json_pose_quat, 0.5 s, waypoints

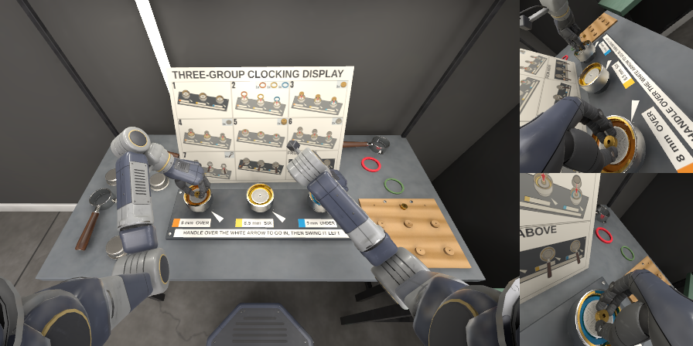R 473 -200 66, 0 1 -100, 41 -91 -1, 10, tips 13 33 124, 24 58 125, 6 60 125, -10 43 56, -22 42 51. L 472 201 66, -1 0 -100, -3 100 0, 10, tips 14 -34 125, 24 -60 126, 5 -59 126, -10 -43 56, -22 -42 51. Base. Head 0 53. Camera 108 0 659, 60 0 -80, 0 -100 0
{"right": {"position": [0.473, -0.200, 0.066], "rotation": [0.003, -0.978, -0.208, 0.000], "gripper": 0.010, "thumb": [0.013, 0.033, 0.124], "index": [0.024, 0.058, 0.125], "middle": [0.006, 0.060, 0.125], "ring": [-0.010, 0.043, 0.056], "little": [-0.022, 0.042, 0.051]}, "left": {"position": [0.472, 0.201, 0.066], "rotation": [0.003, 0.015, -1.000, 0.000], "gripper": 0.010, "thumb": [0.014, -0.034, 0.125], "index": [0.024, -0.060, 0.126], "middle": [0.005, -0.059, 0.126], "ring": [-0.010, -0.043, 0.056], "little": [-0.022, -0.042, 0.051]}, "base": [0.000, 0.000, 0.000], "head": [0.000, 0.925]}

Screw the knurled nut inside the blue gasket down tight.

{"right": {"position": [0.473, -0.201, 0.066], "rotation": [0.004, -0.915, -0.403, 0.005], "gripper": 0.022, "thumb": [0.014, 0.027, 0.124], "index": [0.024, 0.065, 0.125], "middle": [0.006, 0.066, 0.125], "ring": [-0.010, 0.042, 0.058], "little": [-0.022, 0.041, 0.053]}, "left": {"position": [0.473, 0.201, 0.066], "rotation": [0.004, 0.205, -0.979, -0.002], "gripper": 0.022, "thumb": [0.015, -0.027, 0.124], "index": [0.024, -0.067, 0.125], "middle": [0.005, -0.067, 0.126], "ring": [-0.010, -0.041, 0.057], "little": [-0.021, -0.041, 0.052]}}
